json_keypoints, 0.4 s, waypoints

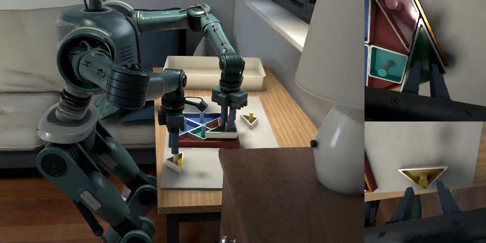R 284 -223 81, 1 0 -100, 18 -98 0, 41. L 456 -59 81, 0 0 -100, 78 -63 0, 17. Base. Camera 340 -1382 695, -2 91 -42, 100 3 1
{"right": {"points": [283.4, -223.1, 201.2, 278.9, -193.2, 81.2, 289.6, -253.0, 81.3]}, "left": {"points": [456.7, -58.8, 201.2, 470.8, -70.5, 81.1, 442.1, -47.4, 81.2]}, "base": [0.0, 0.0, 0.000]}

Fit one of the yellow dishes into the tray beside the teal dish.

{"right": {"points": [283.6, -221.9, 199.3, 279.1, -192.1, 79.2, 289.6, -251.9, 79.3]}, "left": {"points": [455.7, -57.3, 200.0, 463.5, -64.1, 80.0, 447.3, -51.0, 80.0]}, "base": [-0.2, -0.1, 0.000]}
